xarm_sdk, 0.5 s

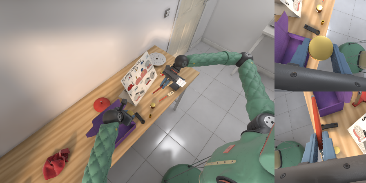R 683 -157 354, 7 69 -72, 99 -11 0, 11. L 682 170 388, 5 -63 -78, -100 -9 0, 42. Base. Camera 385 471 1249, 36 -43 -82, -73 -68 4
right.set_servo_cartesian([683.2, -157.3, 354.0, -179.7, -44.1, 83.6])
right.set_gripper_position(84)
left.set_servo_cartesian([682.1, 170.4, 388.4, 179.7, -38.9, -84.9])
left.set_gripper_position(324)
base.move(0.0, 0.0, 0.0)

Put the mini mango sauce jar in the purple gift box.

right.set_servo_cartesian([682.0, -156.7, 322.2, -179.7, -44.1, 83.6])
right.set_gripper_position(0)
left.set_servo_cartesian([681.1, 171.0, 356.3, 179.9, -39.0, -85.0])
left.set_gripper_position(248)
base.move(-0.2, 0.1, 0.0)
